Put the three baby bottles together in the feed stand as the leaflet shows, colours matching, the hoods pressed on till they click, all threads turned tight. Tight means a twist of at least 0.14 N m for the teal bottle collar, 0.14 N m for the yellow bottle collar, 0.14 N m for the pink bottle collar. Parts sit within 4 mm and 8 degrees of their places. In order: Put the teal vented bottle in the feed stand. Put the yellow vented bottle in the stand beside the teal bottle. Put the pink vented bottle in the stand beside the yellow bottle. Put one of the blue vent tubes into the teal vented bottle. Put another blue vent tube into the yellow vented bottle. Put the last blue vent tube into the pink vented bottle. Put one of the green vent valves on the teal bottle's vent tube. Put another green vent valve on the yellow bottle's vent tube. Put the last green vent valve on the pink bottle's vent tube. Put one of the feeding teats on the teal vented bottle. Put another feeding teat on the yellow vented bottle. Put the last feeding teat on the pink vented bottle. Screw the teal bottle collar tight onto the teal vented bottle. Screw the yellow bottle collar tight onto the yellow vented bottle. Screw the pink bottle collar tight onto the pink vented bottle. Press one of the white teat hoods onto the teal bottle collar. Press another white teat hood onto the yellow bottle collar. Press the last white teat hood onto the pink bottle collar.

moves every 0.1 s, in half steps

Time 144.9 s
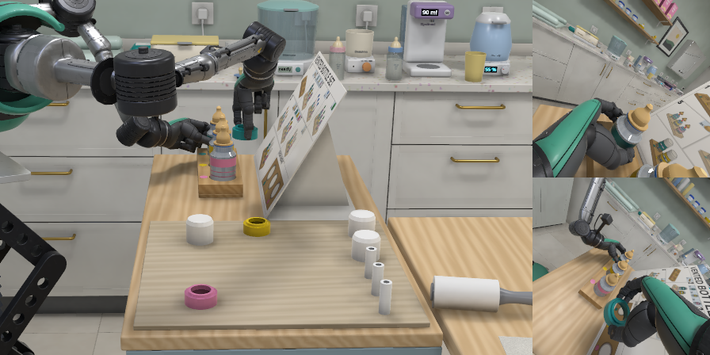C519 R494626682500600500480500598045t515516624i523575625m505575625r490542556l478542551e458582588 L477650743593536509509501400049t515485624i524420625m506420625r490457556l478458551e393580756

R473474605500478500500e544490581
R474472603500478500500e540490587
R473470605503480499500e533488587
R473472605503480499500e529486597
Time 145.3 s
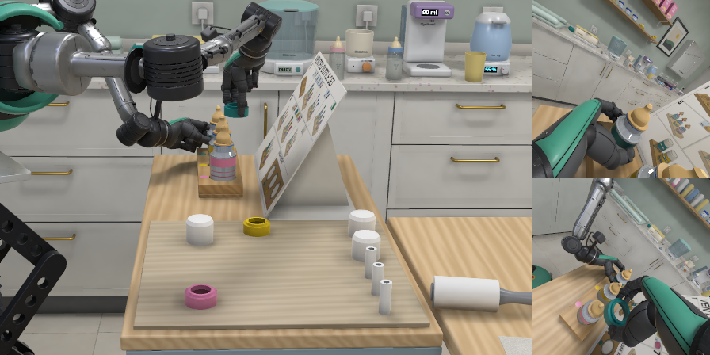C519 R488620703500600500465500594045t515516624i523575625m505575625r490542556l478542551e466580606 L477650743593536509509501400049t515485624i524420625m506420625r490457556l478458551e393579756

R473474605500480500500e523488602
R474474606500480500500e515488607
R473480607501478498500e505488607
R473494605503478499500
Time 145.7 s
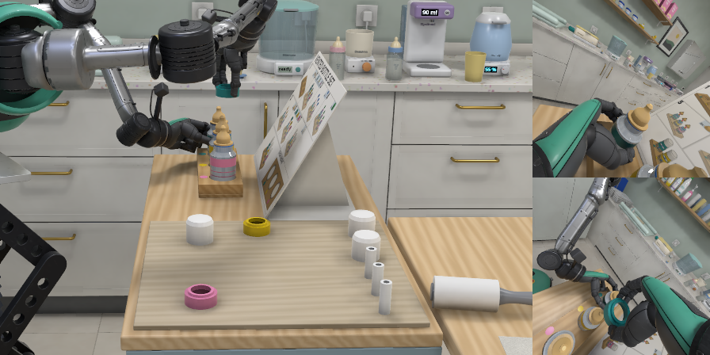C519 R483615725500600499451500587045t515516624i523575625m505575625r490542556l478542551e470577629 L477650743593536509509501400049t515485624i524420625m507420625r490457556l478458551e393580756

R475520597501480498500
R479546585500484500500 L498500499
R487562554501490498500
R494568523
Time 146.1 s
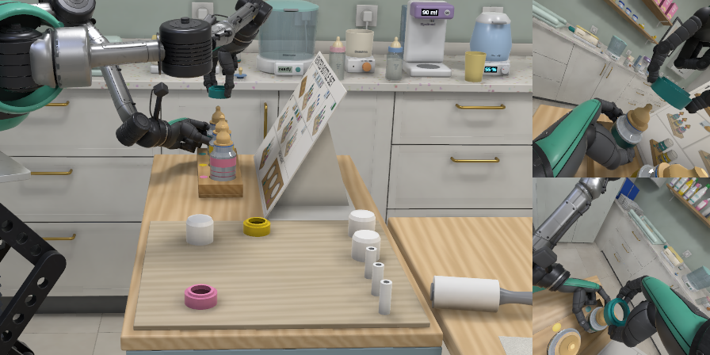C519 R478623743500600499441500581045t515516624i523575625m505575625r490542556l478542551e467581648 L477650743593536509509501400049t515485624i524420625m507420625r490457556l478458551e393580756

R501554503
R502534497
R501518498e502502497
R498510499
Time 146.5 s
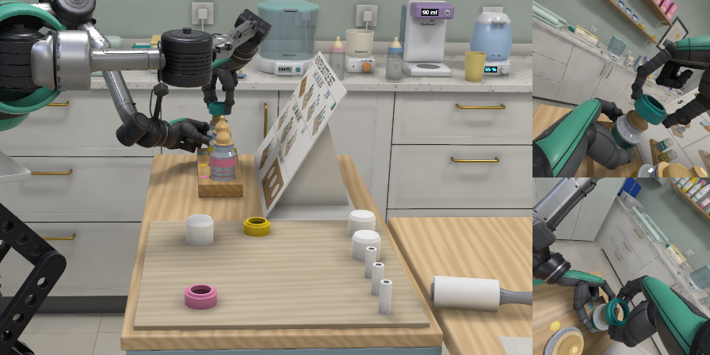C519 R478631743500600500441500581045t515516624i523575625m505575625r490542556l478542551e467584647 L477650742593536509509501400049t515485624i524420625m507420625r490457556l478458551e393580756

R500504500
R500500500
hold
hold
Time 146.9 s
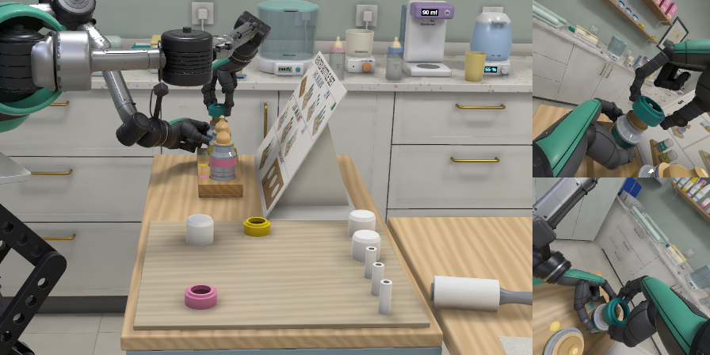C519 R478632743500600500441500581045t515516624i523575625m505575625r490542556l478542551e467584647 L477650743593536509509501400049t515485624i524420625m507420625r490457556l478458551e393580757

R500500500
hold
R500500500
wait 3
R497504501503500499500
R494510501506500499500
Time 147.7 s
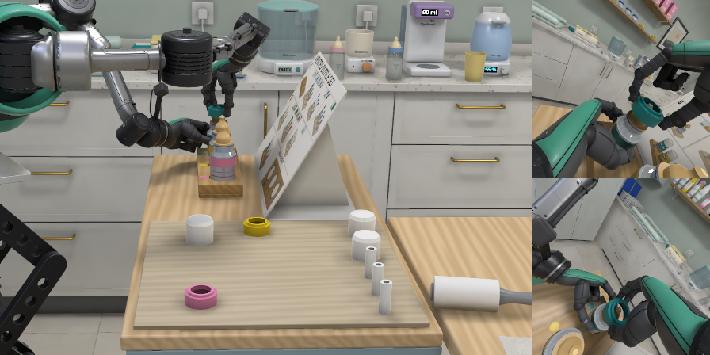C519 R478633743501600501441499581045t515516624i523575625m505575625r490542556l478542551e467584647 L477650743593536509509501400049t515485624i524420625m507420625r490457556l478458551e393580756

R496510499
R498506499 Lt503474495m499514497
R500504500
hold
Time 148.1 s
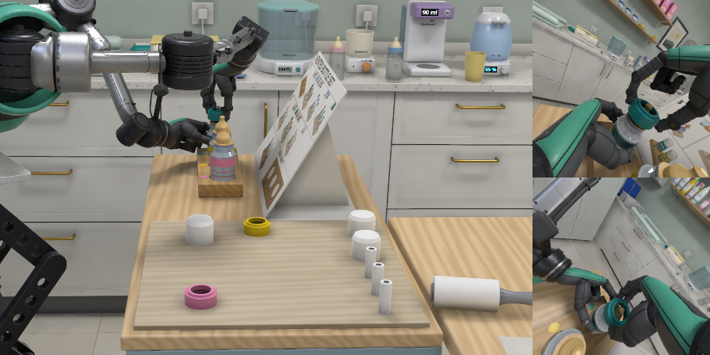C519 R478634743501600502441498581045t515516624i523575625m505575625r490542556l478542551e468586646 L477650743593536509509501400049t516485624i524420625m506421625r490457556l478458551e393580756

hold
hold
R500504500
R501510498
R500512500
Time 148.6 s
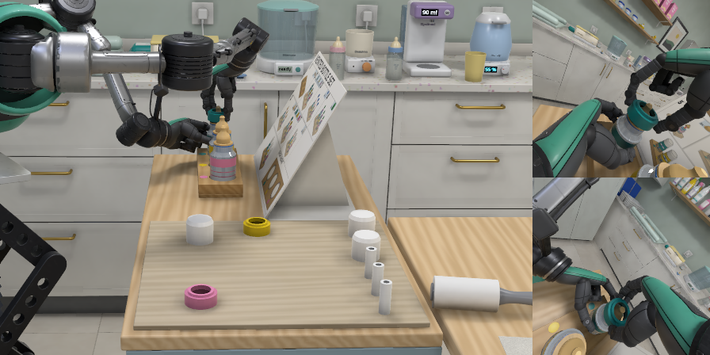C519 R478635743501600502441498581045t515516624i523575625m505575625r490542556l478542551e468586646 L477650743593536509509501400049t516485624i524420625m506421625r490457556l478458551e393580756

R500510500
R499510502
R498510499 Lt501473494m500513497
R498508499
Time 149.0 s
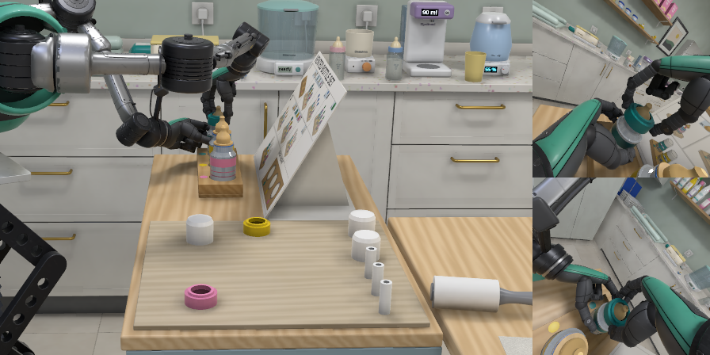C519 R478638744501600502441498581045t515516624i523575625m505575625r490542556l478542551e468587646 L477650743593536509509501400049t516485624i524420625m506421625r490457556l478458551e393580756

R500506500
R500504500
Ri498489498m501485496r500501499
hold
hold
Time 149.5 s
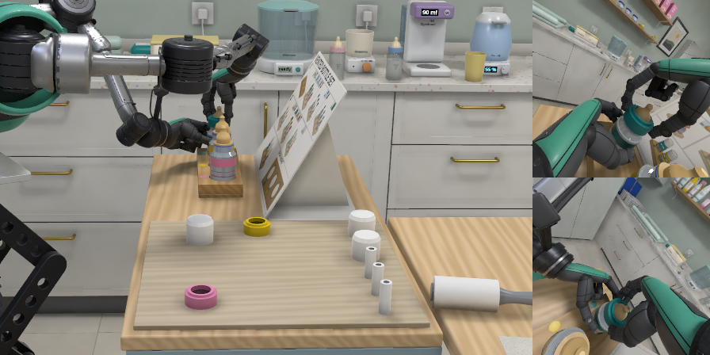C519 R478638743501600502441499581045t515516624i523575625m507575626r490543556l478542551e468588646 L477650743593536509509501400049t515485624i524420625m506421625r490457556l478458551e393580756

R500502500500528500500t501525495m500485496
R500502500499556502500e509478458
R500502500499576502500t502523496i499490498m500486496
R500502500499584502500
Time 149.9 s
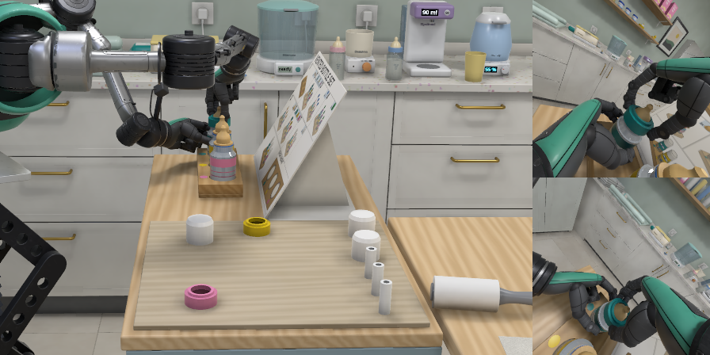C519 R478638743501600501470500596045t514515624i523575625m507575626r490543556l478542551e469584639 L477650742593536508509501400049t515485624i524420625m506421625r490457556l478458551e393580756

R500502500499586502500
R500502500501586503500
R500502500501586503500
R500502500499592502500e495480521
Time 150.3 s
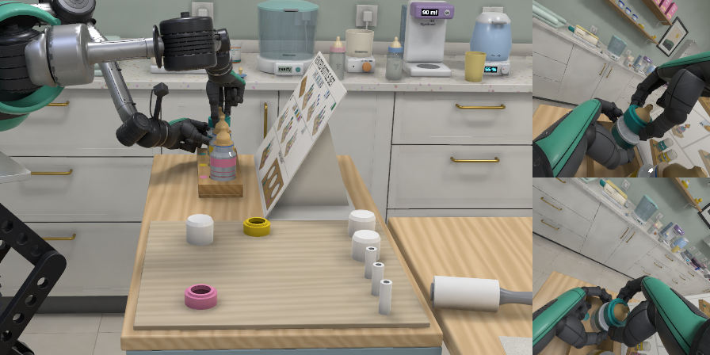C519 R478638743500600500531500595045t514515624i523575625m507575625r490543556l478542551e469575636 L477650742593536508509501400049t515485624i524420625m506421625r490457556l478458551e393580756

R500502500499598502500t503523496i499492499m499487497
R500502500500604500500
R500502500498606499500
R498502499498606499500e476494585
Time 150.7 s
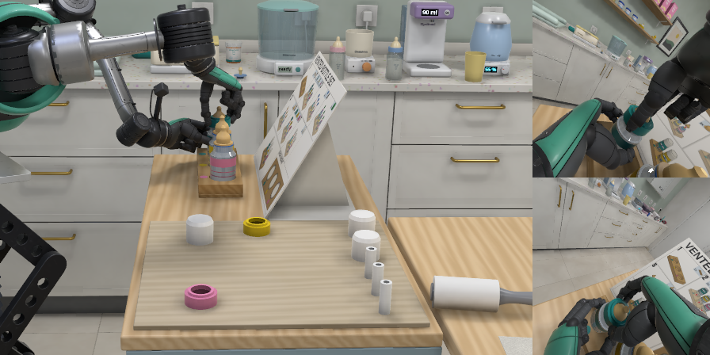C519 R479638743499600501586500551045t515515624i523575625m507575626r490543556l478542551e467574646 L477650742593536509509501400049t515485624i524420625m506421625r490457556l478458551e393580756

R498502499498606499500
R498504499497608501500
R498504499497608501500e456514591
R498504496497606501500e448510591
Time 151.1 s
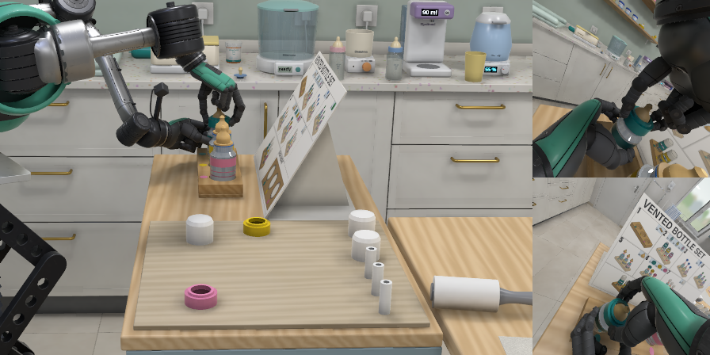C519 R479638743500600501597500478045t515515624i523575625m507575626r490543556l478542551e460575664 L477650743593536509509501400049t515485624i524420625m506421625r490457556l478458551e393580756

R497504498497604501500
R497504498498590503500
R497504498498572503500
R497504498499542502500
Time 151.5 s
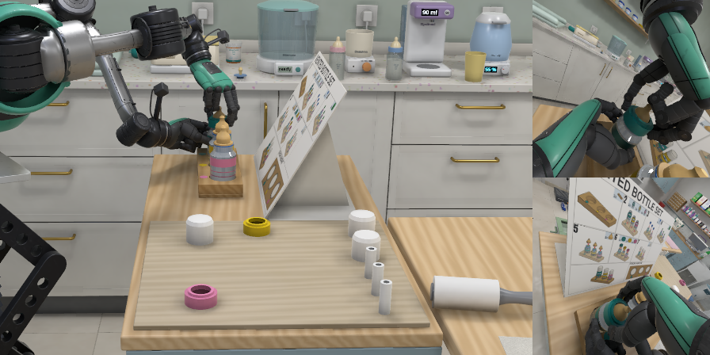C519 R479638743500600501565500424045t515515624i523575625m507575626r490543556l478542551e450580678 L477650743593536508509501400049t515485624i524420625m506421625r490457556l478458551e393580756

hold
R498504499499504502500
hold
hold
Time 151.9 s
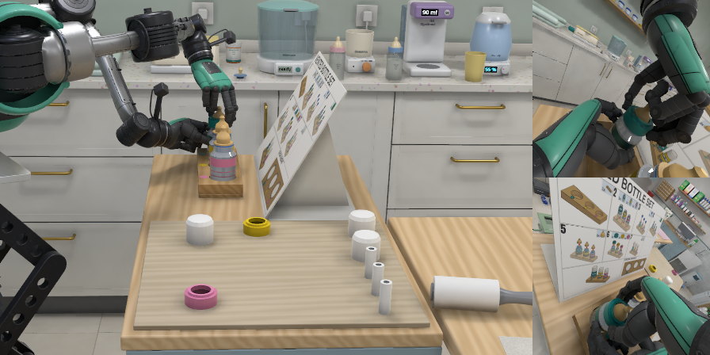C519 R479638743501600500559500419045t515515624i523575625m507575626r490543556l478542551e448581680 L477650743593536508509501400049t515485624i524420625m506421625r490457556l478458551e393580756

R498502499t502517498i499494499m499490498
Rt501506500i500498500m500497500
Rt500499500i500501500m500501500
Rt500499500
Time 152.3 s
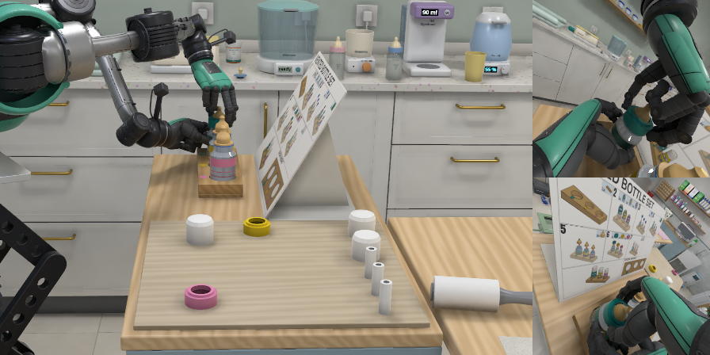C519 R479638743501600500559500419048t515513625i523576625m506576626r490543556l478542551e448581680 L477650743593536508509501400049t515485624i524420625m506421625r490457556l478458551e393580756

Rt500499500i500502500m500502500
Rt500498500i500503500m500502500
Rt500496500i500506500m500507500r500499501l500499501
R498498499500494500500r500499502
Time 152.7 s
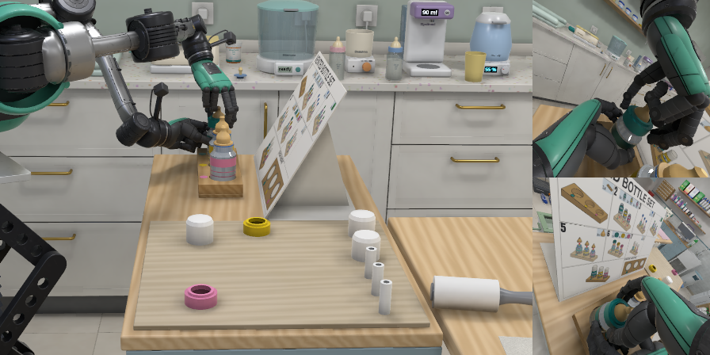C519 R478639743500600500559500419056t515510625i523580625m506581626r490542556l478541551e448581680 L477650743593536509509501400049t515485624i524420625m506421625r490457556l478458551e393580756

R498498499500468500500t500499500r500499505l501498505
R500498500500438500500t500501500r500499504l501499504
R502498501500412500500r500499507l501498504
R502498501500398500500i501501500l501498503
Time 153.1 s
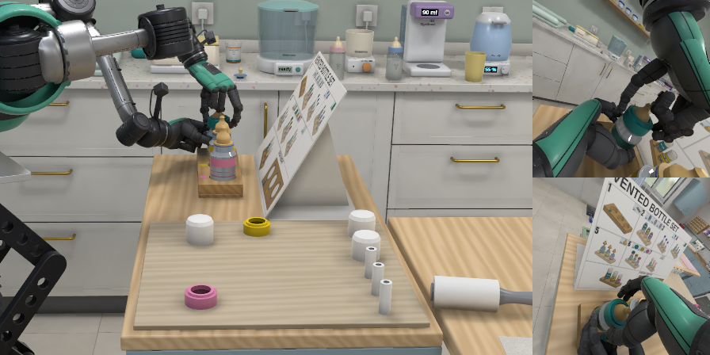C519 R479639743500600500590500456058t515510625i523582625m506583626r490541563l479539556e455578672 L477650743593536509509501400049t515485624i524420625m506421625r490457556l478458551e393580756

R500498500500390500500t500501500r500499504e551470411
R497498501502388501500r500500502l500500502
R497498501502388501500
R497498501502388501500e532496406
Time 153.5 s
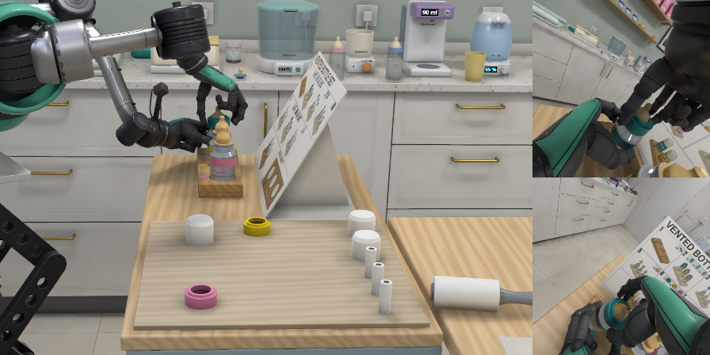C519 R478639743500600499594500535058t515510625i524583625m506583626r490540566l479538559e465574653 L477650743593536509509501400049t515485624i524420625m506421625r490457556l478458551e393580756

R500498500500388500500l500501501
R500500500500390500500e517508425
R500500500502400501500e511510445
R502498501503410502500e506506463
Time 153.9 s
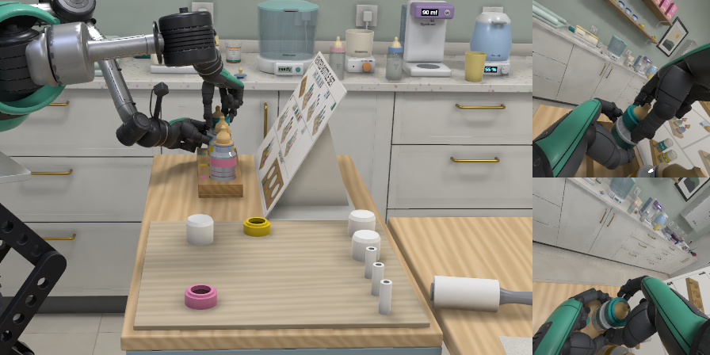C519 R478639743500600499544501590058t515511625i524583625m506583626r490540566l479539559e469574638 L477650742593536509509501400049t515485624i524420625m506421625r490457556l478458551e393579756

R502498501503414502500
R502498501502416501500
R502498501502418501500e503558507
R502498501502412501500e498580532
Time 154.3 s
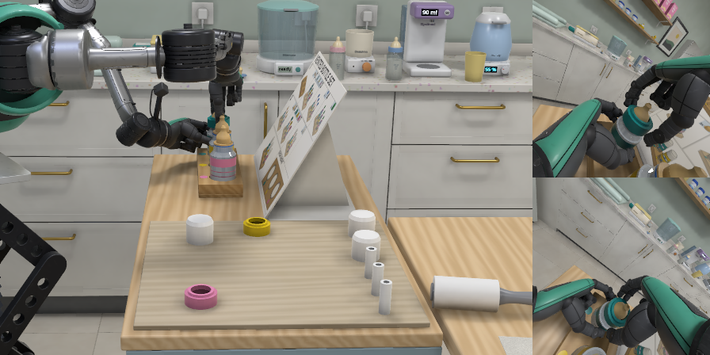C519 R478638743501600500486500599058t515511625i524583625m506583626r490540566l479539559e469581637 L477650742593536509509501400049t516485624i524420625m506421625r490457556l478458551e393580756

R503500499500402500500
R501502498500402500500
R499502502500414500500
R497500501499440502500
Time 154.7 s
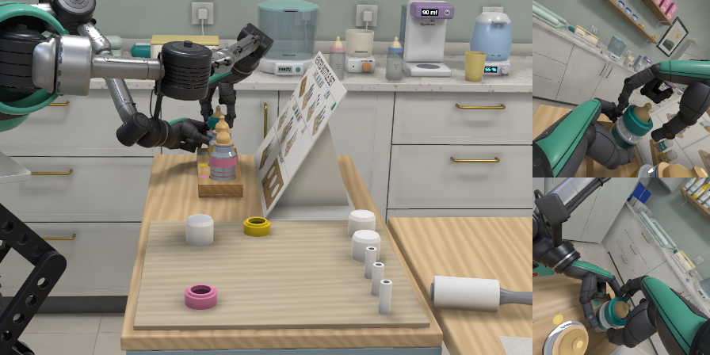C519 R478639743500600500429500571058t515511625i524583625m506583626r490540566l479539559e466591650 L477650743593536509509501400049t516485624i524420625m506421625r490457556l478458551e393580756

R498500499500472500500
hold
hold
Ri500499500m500499500
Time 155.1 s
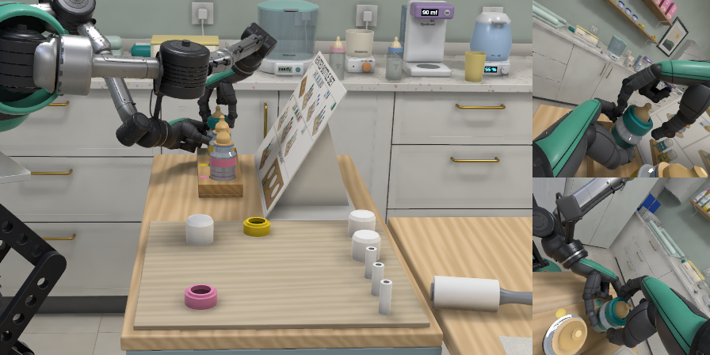C519 R478639743500600501425500566058t515511625i524583625m506583626r490540566l479539559e465591654 L477650742593536509509501400049t516485624i524420625m506421625r490457556l478458551e393580756

R499500502t500506500i500494500m500493500
Rt500511500i500489500m500489500
Rt500505500i499498500m500497499
R500500500t500511498i499496499m500496498r500500498l500500498
Rt501519496i499493499m500492497r500500497l501500497
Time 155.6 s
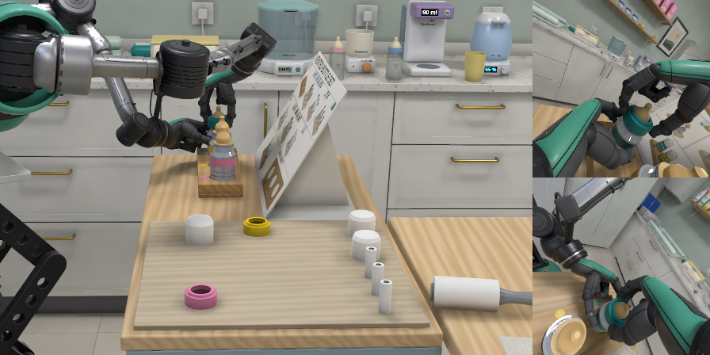C519 R478639743500600500425500566047t515516625i524578625m506578625r490540565l479539559e465591654 L477650743593536509509501400049t516485624i524420625m506421625r490457556l478458551e393580756

R500500500500506500500t501520496i499490499m500490498
R500500500500532500500t502521496i499487498m499488497r500500497l501501497
R500500500500560500500m499487497r500500497
R501500498500584500500l500500498
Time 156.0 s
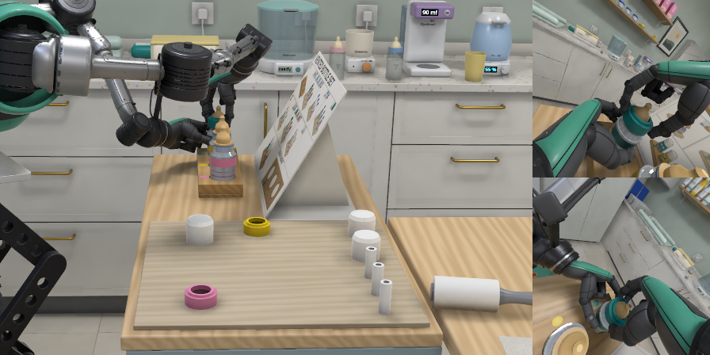C519 R478639743500600500441500580045t515517624i524577625m506577625r490540561l479540555e467591647 L477650743593536508509500400049t516485624i524420625m506421625r490457556l478458551e393580756

R501500498500596500500m500489497r500500497l500500498e517476425
R498498499502596501500
R498498499502592501500t501522495r500501497l500501498
R497498501502592501500
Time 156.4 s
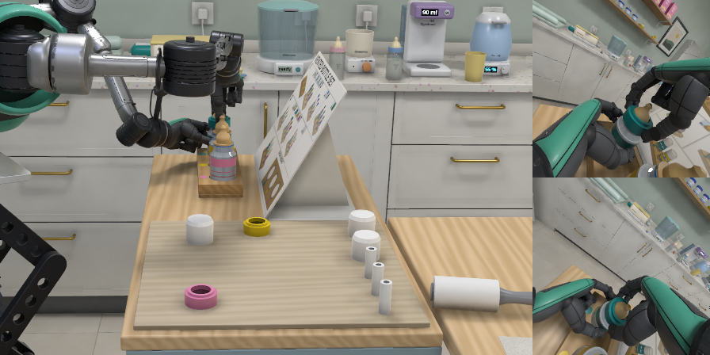C519 R478639743500600500503500600045t515517624i524576625m506577625r490541558l479540553e469586635 L477650742593536508509501400049t516485624i524420625m506421625r490457556l478458551e393580756

R499500502500596500500
R500500500500598500500r499501499l500501499
R500500500500604500500
R500500500499610502500
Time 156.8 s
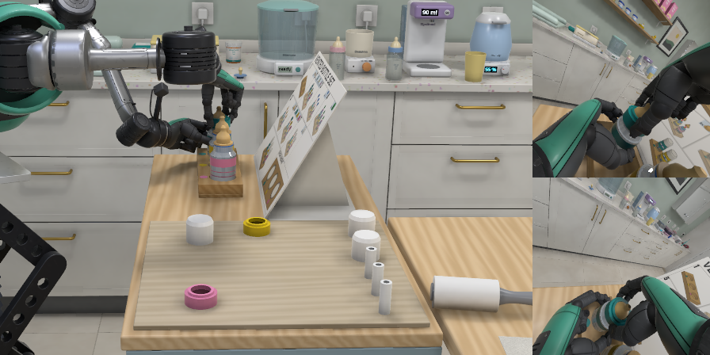C519 R478639743500600501567500575045t515517624i524576625m506577625r490542557l478541552e469582639 L477650742593536508509501400049t515485624i524420625m506421625r490457556l478458551e393580756

R500500500499614502500r500501499
R500500500497614501500e473500597
R499500502497614501500
R498500499497614501500
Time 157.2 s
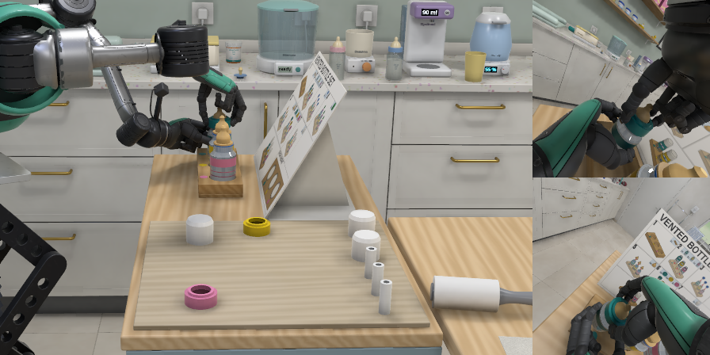C519 R478639743500600501600500504045t515517624i524576625m506577625r490543556l478542551e464583657 L477650743593536509509501400049t515485624i524420625m506421625r490457556l478458551e393580756

R498500499497614501500e446514601
R497500498496612502500
R496502499496598502500e436500584
R496502499499578502500e445492564
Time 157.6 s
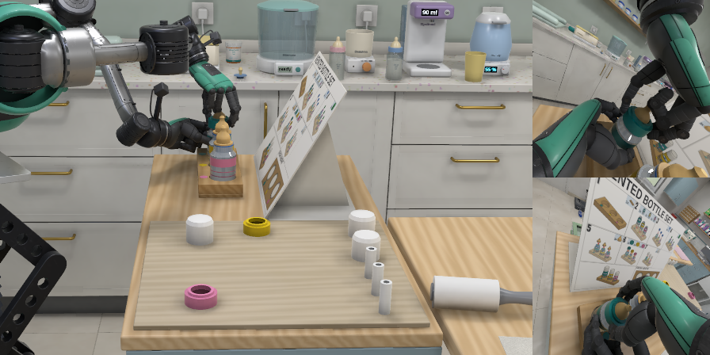C519 R478639743500600500574500433045t515517624i524576625m506576625r490543556l478542551e453585675 L477650743593536509509501400049t515485624i524421625m506421625r490457556l478458551e393580756

R497500498500546500500
hold
hold
hold
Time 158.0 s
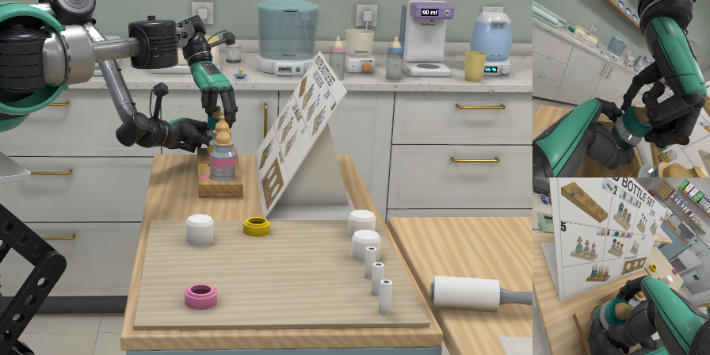C519 R478639743500600500559500419045t515517624i524576625m506576625r490543556l478542551e448584680 L477650742593536509509501400049t515485624i524421625m506421625r490457556l478458551e393580756

R500500500t501511498i499495499m500495499
Rt499500500i500499500m500499500
R500498500t500499500i500501500m500501500
Rt500499500i500502500m500502500
Rt500499500i500503500m500503500
Rt500498500i500503500m500503500
Rt500495500i500504500m500504500r500499502l500499502
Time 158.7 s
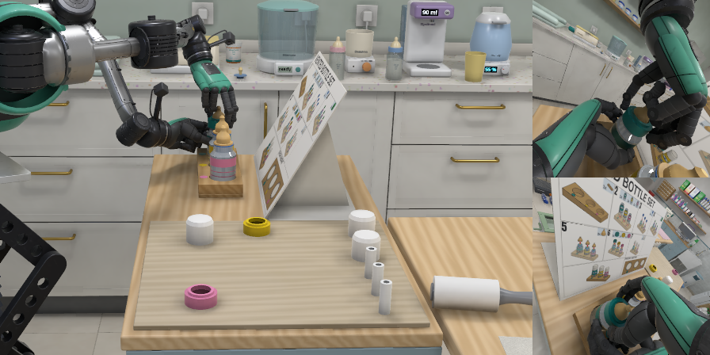C519 R478639743500600500559500419052t515513624i524580625m506580625r490543556l478542551e448584680 L477650743593536509509501400049t515485624i524420625m506421625r490457556l478458551e393580756

R500500500500496500500t500497500r500498506l501497503
R500500500500470500500l501498505
R500498500500438500500
R501498498500412500500r500500502l500499503e555476429
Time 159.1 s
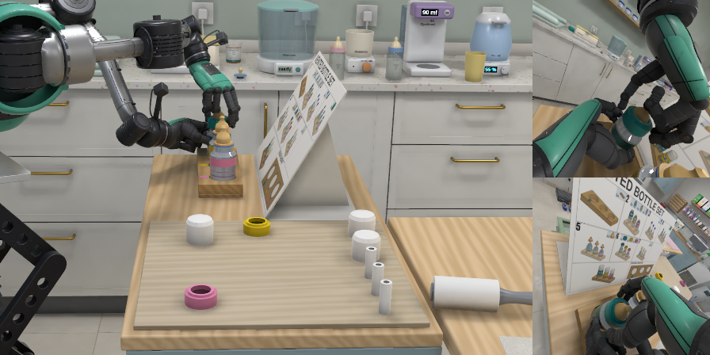C519 R478639743500600500575500434057t515510624i524582625m506582625r490541562l479539556e453583675 L477650743593536508509501400049t515485624i524420625m506421625r490457556l478458551e393580756

R501498498500396500500i499500500r500500502l500500502
R498498499500390500500r500500502l500500502
R498498499500388500500r500500502e547482406
R498498499500388500500r500500502l500500502
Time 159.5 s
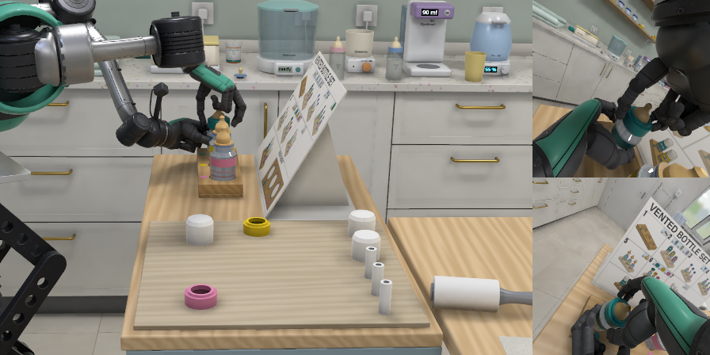C519 R478639743500600499600500505057t515510624i523582625m506582625r490540564l479539558e464579657 L477650742593536508509501400049t515485624i524420625m506421625r490457556l478458551e393580756

R498498499502388501500e532492403
R500498500502388501500
R500498500502390501500
R500500500502400501500e509506443
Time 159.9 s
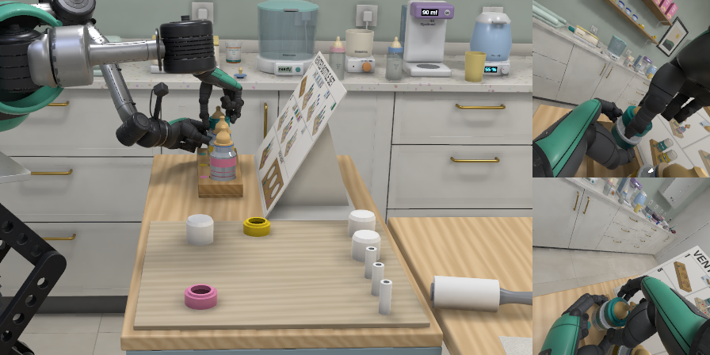C519 R478639743500600499566501575057t515510624i523582625m506582625r490541566l478539560e469579640 L477650742593536509509501400049t515485624i524420625m506421625r490457556l478458551e393580756

R502498501502408501500
R503496502503414499500
R504500501502414501500
R503500499502414501500
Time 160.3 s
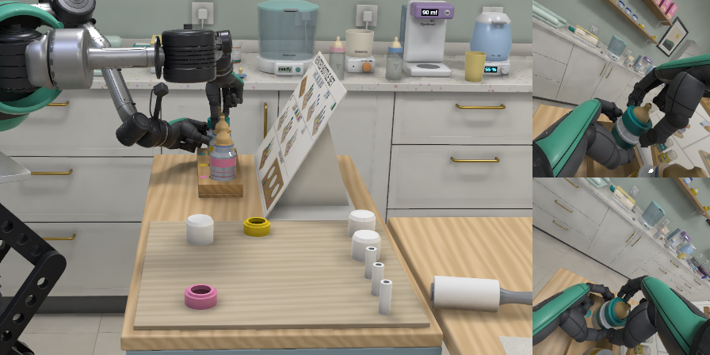C519 R478639743501600499507501600057t515510624i523582625m506582625r490541566l478539560e469582635 L477650743593536509509501400049t515485624i524420625m506421625r490457556l478458551e393580756

R502498501501408503500e494554537
R501500503499400502500
R499502502501404503500
R499500502502416501500
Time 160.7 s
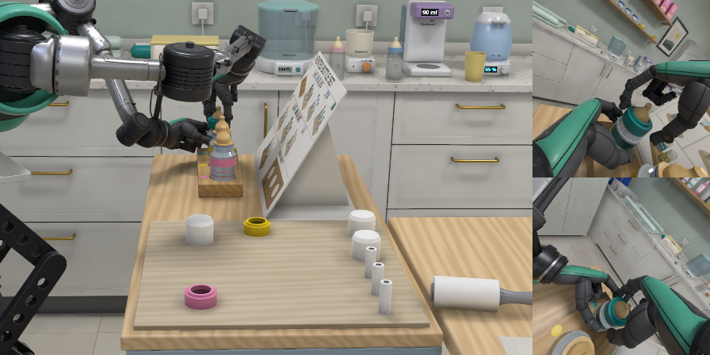C519 R478639743500600500443500582057t515510624i523582625m506582625r490541566l478539560e467591646 L477650743593536509509501400049t515485624i524420625m506421625r490457556l478458551e393580756

R498500499500444500500
hold
hold
R500498500500500500500
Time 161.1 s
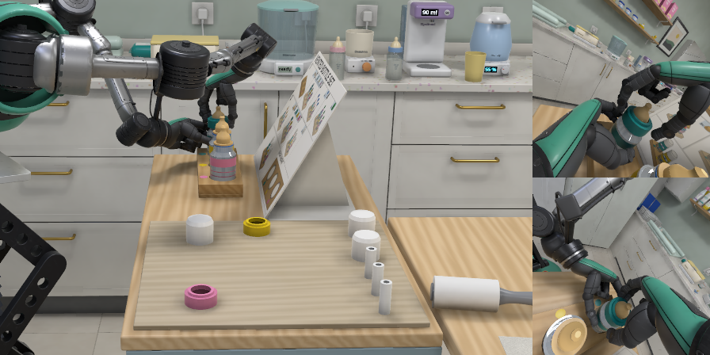C519 R478639743500600500425500566057t515510624i523582625m506582625r490541566l478539560e465591654 L477650743593536509509501400049t516485624i524420625m506421625r490457556l478458551e393580756

hold
Rt500501500i500499500m500499500
R500502500t500507500i500493500m500494500
R500502500m500493500
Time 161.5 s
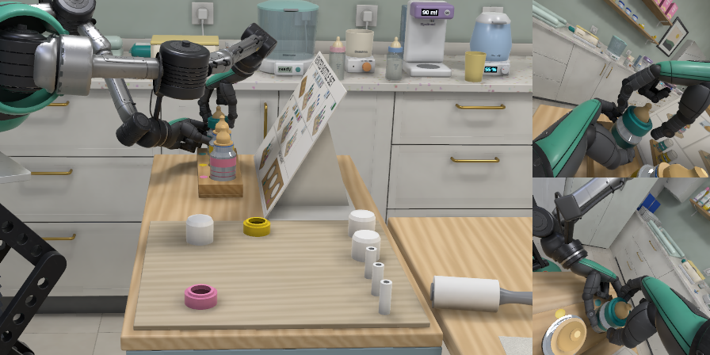C519 R478639743500600500425500566054t515512624i523580625m506581625r490541566l478539560e465591654 L477650743593536509509501400049t516485624i524420625m506421625r490457556l478458551e393580756

Rt500507500i500497500m500497500l501500499
Rt501512498i500496499m500496499r500500497l501500497
Rt501520496i499492499m500492498
Ri499491499r500500497l501500497
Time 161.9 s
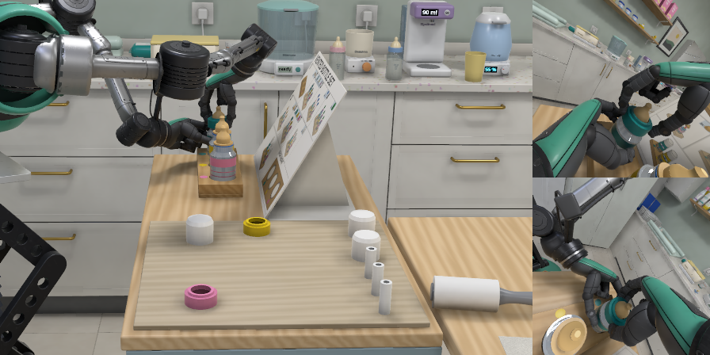C519 R478639743500600500425500566045t516518624i523578625m506578625r490540563l479539557e465592654 L477650743593536509509501400049t516485624i524420625m506421625r490457556l478458551e393580756

R500500500500522500500t501521496i499487498m500488497r500500497l501501497
R500500500500552500500
R501500498500578500500r500500497l500500498
R499500497500594500500r500500497l500500498e519478421
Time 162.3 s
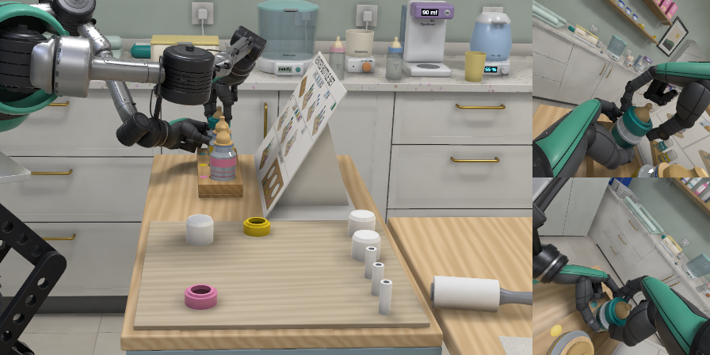C519 R478639743500600500457500590045t515517624i524577625m506577625r490540560l479539554e467592645 L477650743593536508509500400049t516485624i524420625m506421625r490457556l478458551e393580756

R498500499500598500500
R497500501502594501500i499489499r500501497l500501498
R497500501502592501500
R500500500500592500500
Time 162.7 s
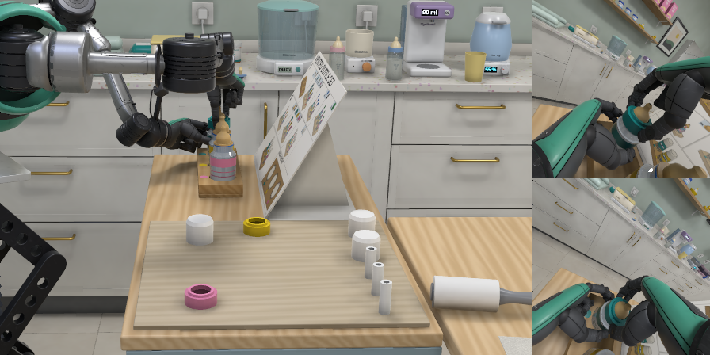C519 R478639743500600500523500597045t515517624i524576625m506577625r490541557l479540552e469585635 L477650742593536508509501400049t516485624i524420625m506421625r490457556l478458551e393580756

R500500500500594500500
R500500500500600500500r499501499l500501499
R499500502500606500500
R499500502499612502500
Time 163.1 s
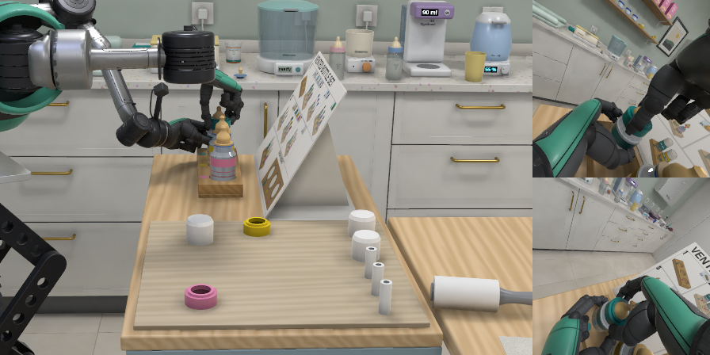C519 R478640743500600501581500558045t515517624i524576625m506577625r490542556l478541551e469583641 L477650742593536509509501400049t515485624i524420625m506421625r490457556l478458551e393580756

R500500500497614501500
R500500500497614501500e468502601
R498500499497614501500
R498500499497614501500
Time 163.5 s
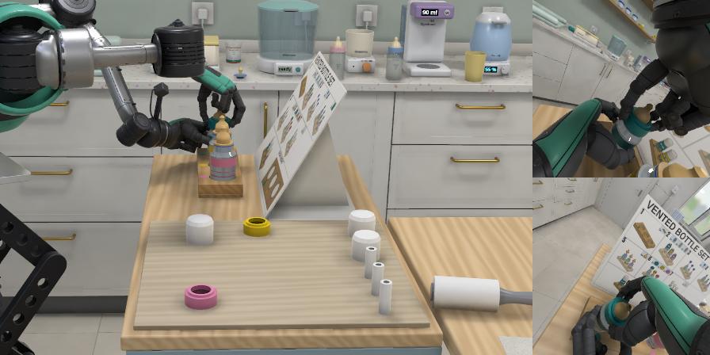C519 R478639743500600501598500481045t515517624i524576625m506577625r490542556l478541551e463584659 L477650742593536508509501400049t515485624i524421625m506421625r490457556l478458551e393580756

R497502501496614502500t503522496r500501500l500501500e438512598
R496502499496604502500e436504592
R496502499499586502500e442494572
R497502498499558502500
